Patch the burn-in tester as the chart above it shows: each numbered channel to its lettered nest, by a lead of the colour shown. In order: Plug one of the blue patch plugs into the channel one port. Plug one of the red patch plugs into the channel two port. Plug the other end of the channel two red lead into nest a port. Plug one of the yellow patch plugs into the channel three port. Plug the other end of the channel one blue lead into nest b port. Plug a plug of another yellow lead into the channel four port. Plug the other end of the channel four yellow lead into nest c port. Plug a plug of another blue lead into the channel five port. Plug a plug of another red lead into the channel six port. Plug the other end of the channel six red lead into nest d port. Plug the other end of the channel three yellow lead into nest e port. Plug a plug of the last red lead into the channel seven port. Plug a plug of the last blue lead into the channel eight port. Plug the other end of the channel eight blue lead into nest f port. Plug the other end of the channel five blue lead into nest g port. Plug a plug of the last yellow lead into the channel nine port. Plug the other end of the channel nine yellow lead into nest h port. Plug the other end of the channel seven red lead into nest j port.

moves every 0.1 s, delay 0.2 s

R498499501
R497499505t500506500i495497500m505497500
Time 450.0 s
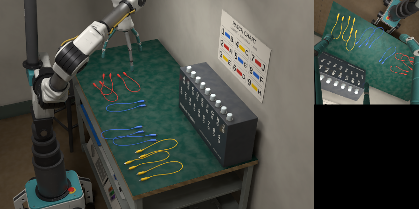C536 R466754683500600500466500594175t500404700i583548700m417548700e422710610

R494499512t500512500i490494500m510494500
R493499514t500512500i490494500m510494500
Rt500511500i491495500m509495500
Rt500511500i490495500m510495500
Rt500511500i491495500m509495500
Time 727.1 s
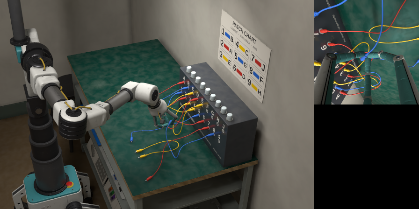C536 R516832672538585537412521543005t500488699i505505698m495507698e422761582

R543474508500536493500e539498525
R551486515500530494500
R554496519499522495500
R547502519499513497500
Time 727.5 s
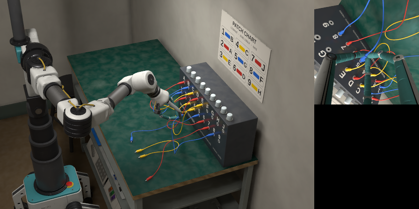C536 R528822671555582518438525574005t500488699i505505698m495507698e432760589

R537502516
R523500510
R511499506500501499500
hold
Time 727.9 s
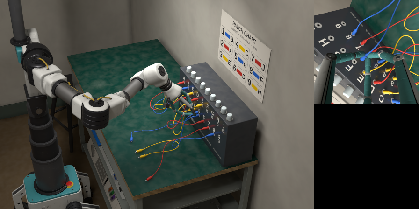C536 R544823676559580509450528582005t500488699i505505698m495507698e443761598

hold
hold
hold
R500498500501501500500t500519493i482487491m518486491
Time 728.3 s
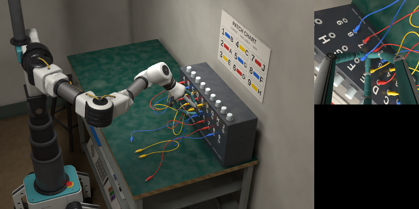C536 R545823677560580508451528583005t500488699i505505698m495507698e444761599

R502498501503504500500t500520492i481486490m519485490
R504497501504506500500i480486490
R505497502505507500500
R506497502505507500500
R506497503504505500500
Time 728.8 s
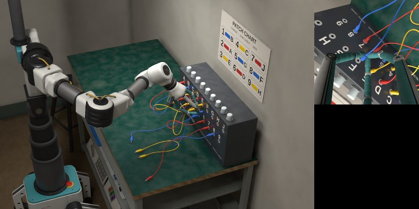C536 R547822677560580508455525586005t500489699i505505698m496507698e445762600

R506498503503503500500
R505498503503501501500
R505498502504501502500
R504498501506500502500
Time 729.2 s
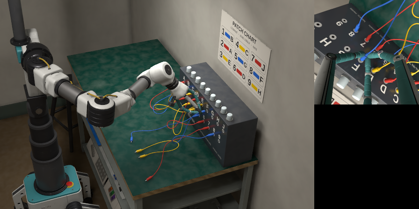C536 R549822678560580509459521589005t500489699i505505698m496507698e446762601

R504498501508500503500
R504497500509500503500t500521492i478485489m519484489
R504497500510500504500t500524490i475483486m522482487
R504497501511500504500t500526489i471481484m525480485
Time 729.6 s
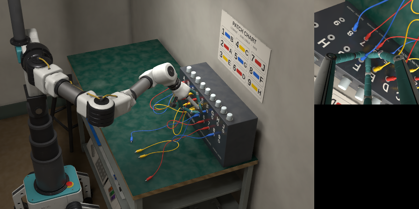C536 R550822678557581515459513590005t500489699i506505698m497507698e445762600

R504497500511500504500t500527488i470481482m526479484
R505497500511500503500i470481483
R505498501510500503500t500527489
R505498501511500503500
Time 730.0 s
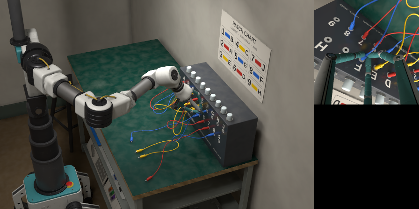C536 R550822678553581524459501591005t500489698i506505698m498507697e444762599

R505497501511500503500
R505497501511499503500m524478484
R505497501511499503500
R506497502510500503500
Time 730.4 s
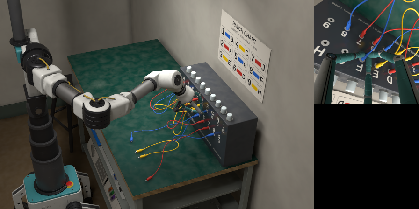C536 R551822678549580534459487590005t500489698i507505698m499507697e442762597

R506497502510500503500i468481482m523477485
R506496503510500503500e500498500
R506496503510500502500e499497499
R506496503509500502500
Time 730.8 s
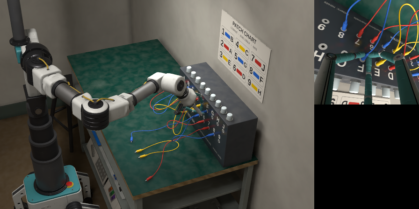C536 R551822678546579541460477589005t500489698i507505698m499507697e441762597

R507496504508500501500
Rt501526489i467482482m521477485
Rt500527489i468481483m524479484
R499499502499500499500
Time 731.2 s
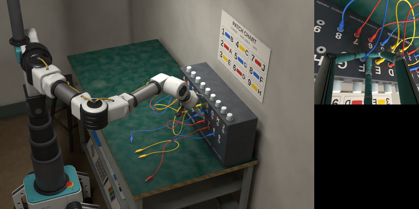C536 R551822678544576547461469587005t500489698i508505698m500507697e441761596

R499499502
hold
hold
hold
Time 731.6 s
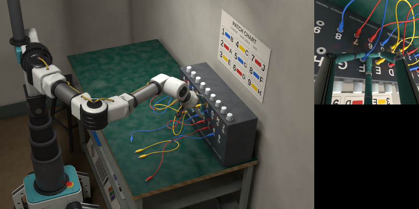C536 R551822678544577546461470587005t500490698i507505698m500507697e441761596

hold
R501497503499500499500
R502497504498500499500
R503497506495500498500
R504497507493500497500
R504497507492499496500
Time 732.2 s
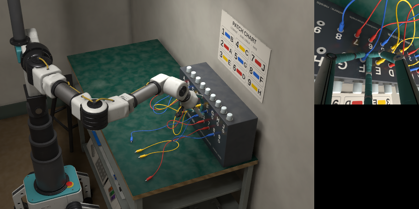C536 R551822678544578545461472588005t500490698i508505698m500507697e441761596

R504497507493499496500
R505497505498499498500
R505498504503500500500
R503498502507500502500
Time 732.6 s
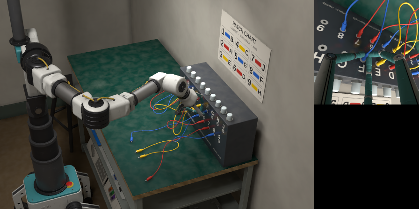C536 R552822678546579539460479589005t500489698i508505698m500507697e442761598

R503498502509500502500
R503498502
hold
R503497503502500500500
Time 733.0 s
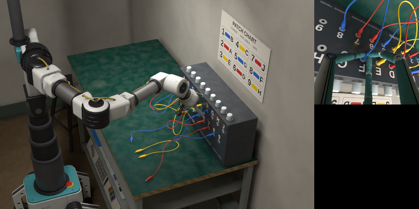C536 R552822678544578545461472588005t500490698i508505698m500507697e442761597

hold
hold
hold
R499497503t500520492i476485488m518484489
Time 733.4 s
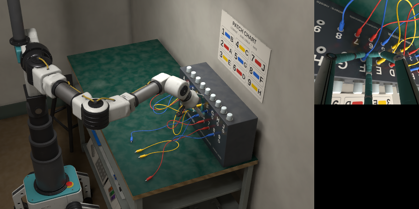C536 R552822678543578546461470587005t500490698i508505698m500507697e442761597

R496497502t500507498i491495497m506494497
R496498501t500499500i501500500m499500500
Rt500499500i501501500m499501500
Rt500499500i502501500m499501500
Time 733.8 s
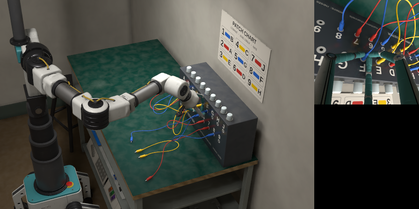C536 R552822678544577546461470587007t500488699i509505699m499508697e441761596

Rt500499500i502501500m499501500
Rt500495500i505503500m493503500
Rt500491500i507504500m488503501
Rt500493500m488502501
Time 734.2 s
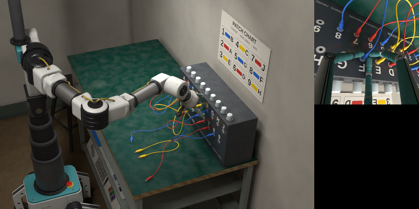C536 R552822678544577546461470587013t500485699i512507699m496510697e441761596

R498498501t500499501i503501501m492499502
R495491499m496499501
R490483498500501500500t500501500
R475475493499505500500m499500500
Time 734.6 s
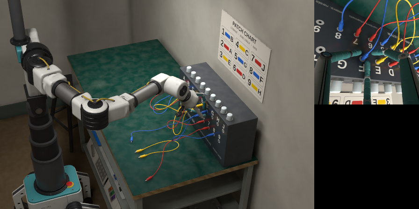C536 R551822678544577546461470587027t500480700i517510700m484510699e441761596

R458472488498510500500
R444480490496519501500m499500500
R437492495494527502500
R438507506492534503500
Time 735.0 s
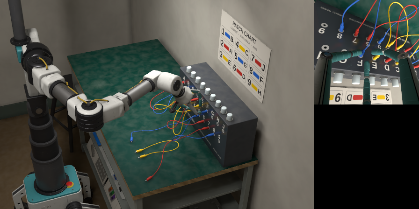C536 R542815674548578541469472591028t500479699i517510700m483510699e433760589

R444518514492538503500
R450524518493541504500e526506520
R453527519493542504500e537506529
R455527519494542505500e545508540
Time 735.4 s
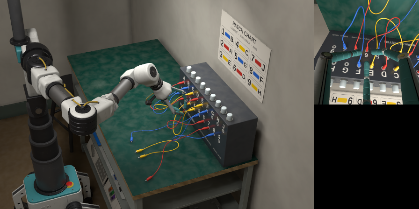C536 R524820675555583513507480598028t500479699i517510700m482510699e433761590

R455528519494542505500
R456528518495542507500
R456529518495541507500
R457529517496541508500
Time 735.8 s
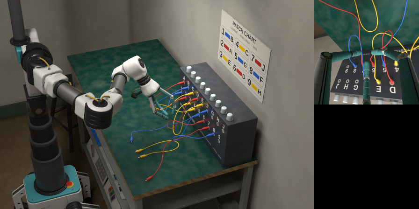C536 R509829679549586484550487586028t500479699i517510700m482510699e448764603

R457529517497541509500e532506549
R457529517498542509500e528493545
R457529516499542509500e524481541
R457530515500542509500e519477535
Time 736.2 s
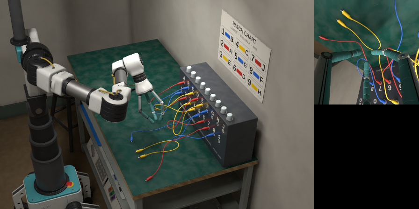C536 R495839683529589464583496556028t500479699i517510700m482510699e459767619

R458530513501541508500e513485526
R457534512502538507500e507501516
R456538511503533506500e503514509
R460538508502523505500
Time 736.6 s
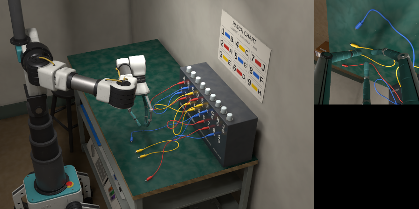C536 R478851687500590457599504510028t500479699i517510700m482510699e464762630

R468533506
R479522504501506501500
R488512503
hold
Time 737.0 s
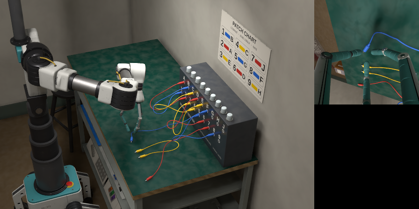C536 R469861689491591459600508495028t500479699i517510700m482510699e465768632

hold
hold
hold
R503507497500499500500
R506515494500498500500
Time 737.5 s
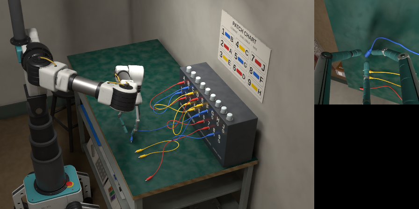C536 R468862689491591460600507494028t500479699i517510700m482510699e465769632

R506520494
R503520496500498499500
R500515499
R499509500
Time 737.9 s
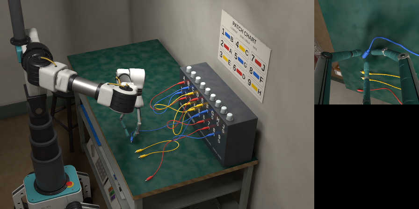C536 R470867688491591459600508496027t500479699i516509699m482510699e464771631

R498506499500500500500i505503502
Ri509504503
Ri511505504
Ri513506505
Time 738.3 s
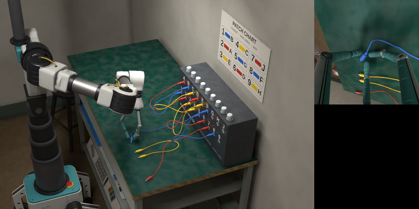C536 R470869688492591460600507496022t500479699i510507696m482510699e464772631

Ri515506505
Ri516507506
R498504499t500502500i509503505m502499500
R498505498t500504500i504501504m504498500
R497507498i502500503m504498500
R497510497t500504500i502500503m504497500
R497513497t500504500i503500503m504497500
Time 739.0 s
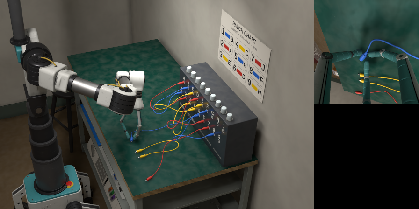C536 R470869688492591460600507496017t500482699i507505696m485509699e464772631

Ri503500504m504497500
R498513497t500498501i508502503m504498500
Rm504498500
Rt500497501i509503503m501500500
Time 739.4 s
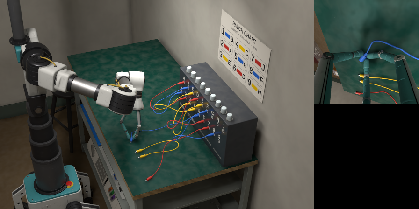C536 R470870688492591460600507496009t500484698i503504696m489506700e464773631

Rt500504499i498497500m509495496
Rt500512497i489491496m518490492
Rt500519495i482487492m525486488
Rt500518495i483488492
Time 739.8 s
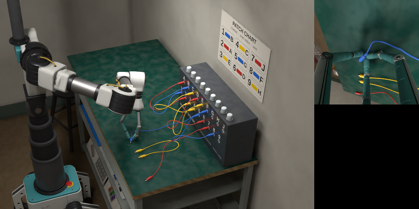C536 R470870688491591459600508496007t500484697i502503695m492505699e464773631

hold
hold
R499502498
R500491499500498499500
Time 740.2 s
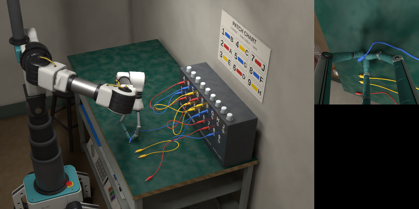C536 R469870688491591459600508496004t500485696i501502695m493503698e464773632

R502473498500493500500e499484492
R505455497500487500500e499474490
R512446494501477501500t500511497i491493496m515491493e497469487
R522449489500469502500
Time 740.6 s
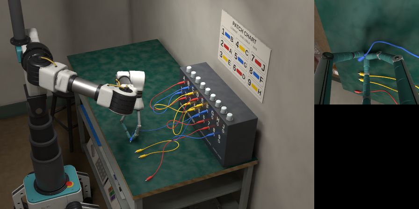C536 R471862687495591459600508505004t500486697i501503696m494504698e464770630

R531458483500463503500
R536465480499461503500
R538469478499460503500
R539471478498459503500
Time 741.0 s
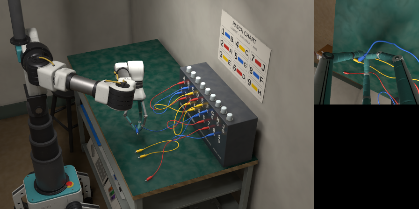C536 R480850683506591460592510537004t500485698i502503696m494504698e462761624

R540472478498459503500e482486470
R540472477497458503500e480487469
R540472477497458502500e478487468
R540472476497458502500
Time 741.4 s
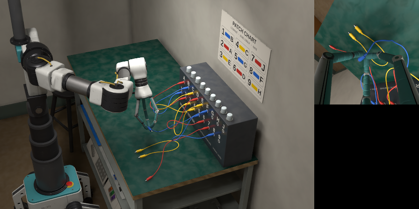C536 R494842676520591464567514573004t500485698i502503696m494504698e456757615

R540472476497459502500
R540471476497459501500
R540472476497459501500
R541471476497458500500
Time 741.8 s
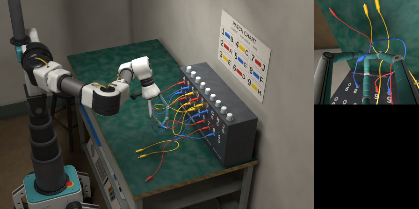C536 R508833669531591473528518594004t500485698i502503696m494504698e449754604

R541472476496458500500
R543472478496459499500
R549477483496461499500e486496488
R556483491497464499500e499494499
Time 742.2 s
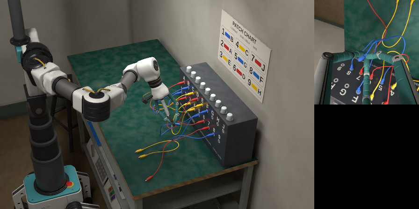C536 R522825662540591487484521596004t500485698i502503696m494504698e441753596

R560492502498471499500e513494512
R558500512498479499500e523494523
R549503516
R538503515499494498500t500513496i488491494m518490492
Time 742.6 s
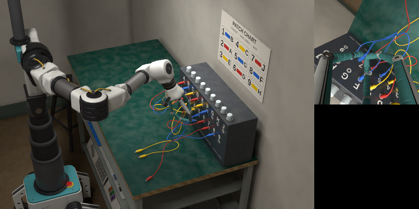C536 R540822661542591499453523585004t500485698i502503696m494504698e443751598

R523500510t500515495i485490493m520488490
R510499505500499499500t500511497i490492496m515491493
hold
hold
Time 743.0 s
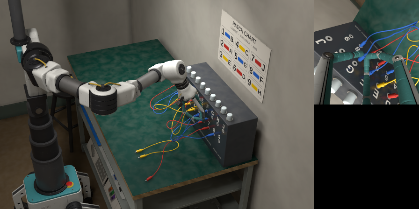C536 R550823665543590500449524582004t500485698i502503697m494504698e449751605

hold
R499498501
Rt500512496i489492494m516491492
R500498502t500516495i485489492m520488490
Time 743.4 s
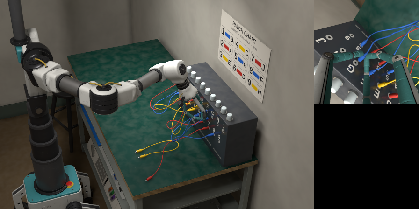C536 R550823665543590500449524582004t500485698i502503697m494504698e449751605

R502498503500501499500
R504498504501502500500t500517494i484489492m522487489
R505498504
R506497504501502500500
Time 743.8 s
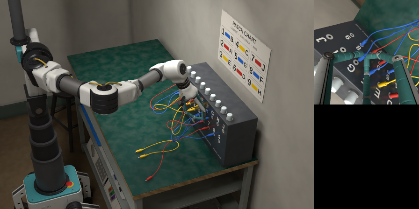C536 R551822666544590500449524583004t500486698i501503696m494504698e450750606

R506498503
R505498503501501500500
R505498502503500501500
R504497502506500502500
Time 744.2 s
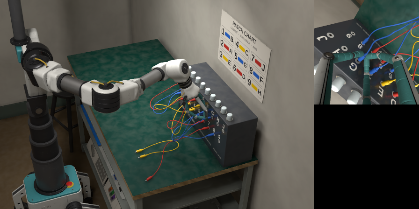C536 R554822666543590500451523584004t500486698i502503696m494504698e451750607

R505497501508500503500t500519493i480487490m524485487
R505497501510500503500t500522492i477485488m527484485
R505497501510500503500t500524490i474483485m530482482
R505497500511500503500m530482483
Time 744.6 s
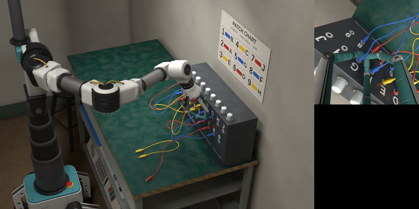C536 R554822667540591507450516585003t500486698i502503697m495504698e451751607

R505497501511499504500
R505497501511499504500t500523491
R505497501511499504500
R505497501511500503500
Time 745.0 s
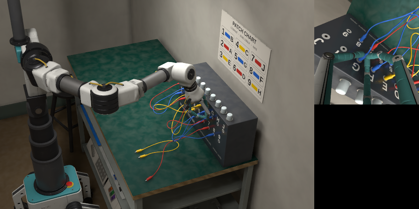C536 R555822667535592518450502586003t500487697i502504697m495505698e450751606

R506496501511500503500
R506497501511500503500
R506497501511500503500
R505497501510500503500
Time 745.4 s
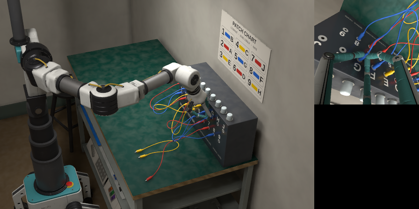C536 R556822667532591527450492586003t500487697i502504697m495505698e450752606

R504497501510499503500
R505496502510499503500
R505496502510500503500
R505496503509500502500e503500504
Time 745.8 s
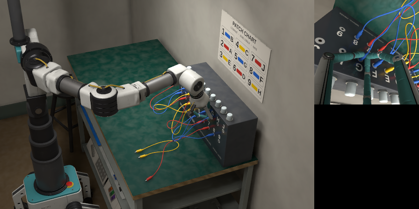C536 R556822667527588538451479584003t500487697i503504697m496505698e450753606

R505496503508500501500
R505496504
hold
hold
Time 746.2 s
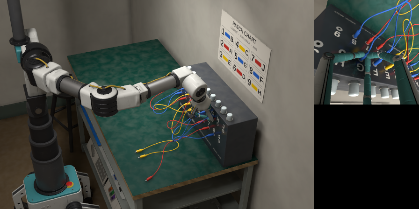C536 R556822667525586544452472583003t500488697i504504697m497505698e450753606

Rt500522492
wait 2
R500496504t500513496i482489492m517488491
R496496502t500502499i497498499m503498499
Rt500499500i501500500m499500500
R496497502t500499500i501501500m499501500
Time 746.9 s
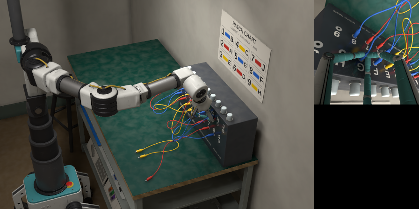C536 R557821667525586545452471583004t500487697i505504698m497505698e450753606

Rt500499500i501501500m499501500
Rt500499500i502501500m498502500
Rt500494500i508504500m492504500
Rt500492502i509505501m489505501
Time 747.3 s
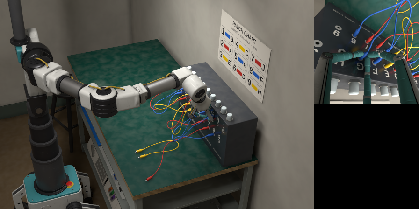C536 R556821667526585545451471582009t500484697i507505698m495506699e449753605

R498498500500500501500t500491502i508504501m490503501
R497497500t500498502
R494490499500501500500t500502501m495500501
R488481497500503500500t500504500m495500500
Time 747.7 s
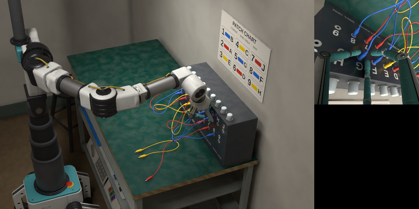C536 R556821667526585545451471582028t500475699i516510699m486510699e449753605

R471474491499510500500t500504500m495500501
R455472485498518500500t500502500m499500500
R446480486496528499500
R446491491496536499500
